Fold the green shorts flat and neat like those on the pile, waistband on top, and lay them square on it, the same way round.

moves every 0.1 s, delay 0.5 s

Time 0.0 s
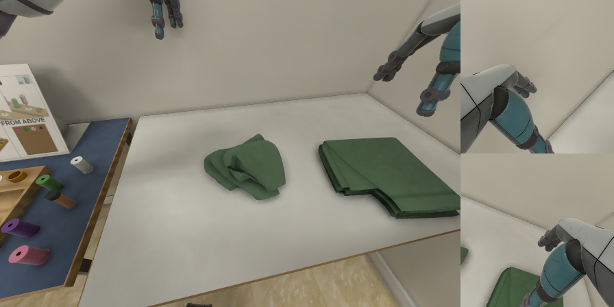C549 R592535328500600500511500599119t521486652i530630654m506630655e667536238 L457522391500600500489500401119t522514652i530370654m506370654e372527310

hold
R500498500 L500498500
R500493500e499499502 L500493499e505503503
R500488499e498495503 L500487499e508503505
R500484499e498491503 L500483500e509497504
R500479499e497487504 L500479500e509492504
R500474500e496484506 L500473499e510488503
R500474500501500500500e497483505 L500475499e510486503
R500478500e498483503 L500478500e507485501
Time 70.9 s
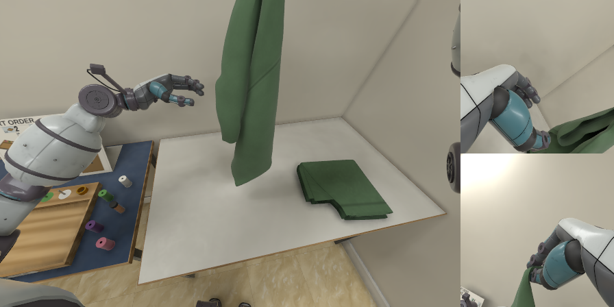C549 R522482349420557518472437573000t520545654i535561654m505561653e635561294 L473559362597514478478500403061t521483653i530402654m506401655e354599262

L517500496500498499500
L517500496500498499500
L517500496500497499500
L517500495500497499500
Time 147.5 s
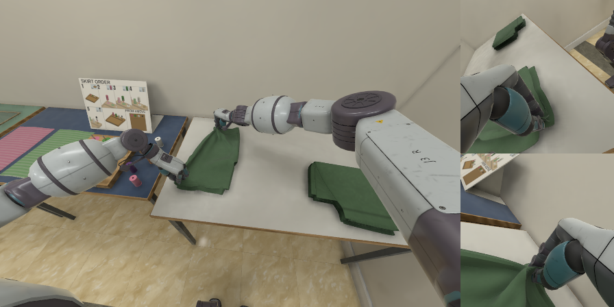C549 R485647434479594527443466575000t518546654i531561654m505562653e581556326 L442650340500600500401500511000t518456654i526439654m506439654e346587261

hold
hold
R503500502
hold
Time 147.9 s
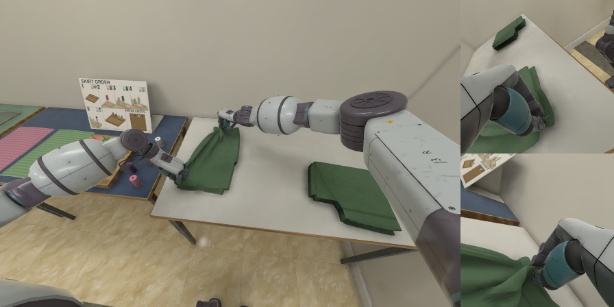C549 R490648434479594527443466575000t518546654i531561654m505562653e585556325 L442650340500600500401500511000t518456654i526439654m506438654e346587261

hold
R504498502 L501498498
R505495502 L503495498
R508492502 L506490498e499495504
R510489502 L510486497
R512485501 L514480498
R515482501 L517476498
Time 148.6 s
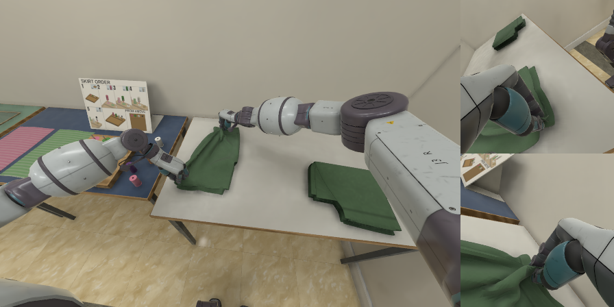C549 R490649433479594527443466575000t518546654i531561654m505562653e586556325 L443650340500600500401500511000t518456654i526440654m506438654e346587261

R517481501 L520474497
R517482501 L521475497
R518484500 L523476497
R518484500 L523476498
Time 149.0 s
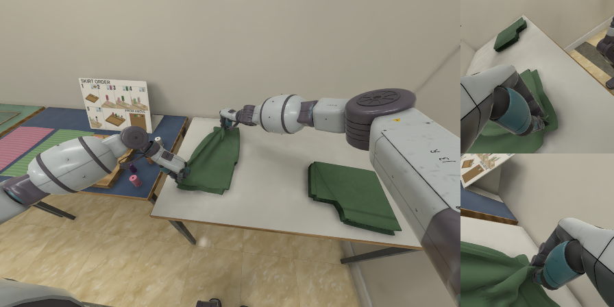C549 R493645433479594527443466575000t518546654i531561654m505562653e589552324 L446645340500600500401500511000t518456654i526440654m506438654e347585264

R519486500 L525477498
R520488499 L526478498
R521489499501499501500 L527480497
R522490498 L528481498
